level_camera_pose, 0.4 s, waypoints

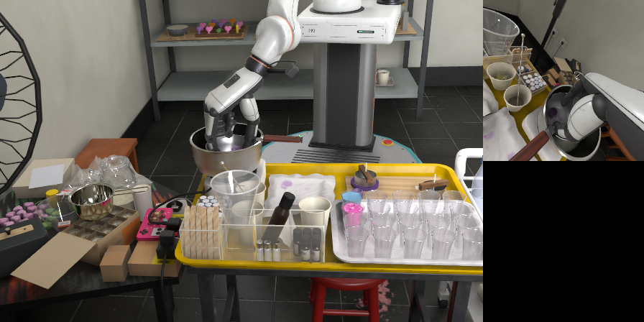R -50 539 1150, 0 100 0, -95 0 -31, 27, tips 22 33 176, 22 100 178, 9 62 105, -14 57 94, -30 56 84. Base. Camera 661, -2 44 90, 100 5 0
R488635538500600500405500469027t500500500i500500500m500500500r500500500l500500500 B500500500

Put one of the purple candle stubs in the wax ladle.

R488625538500600499405500469035t500494501i499504500r500500499l500500499
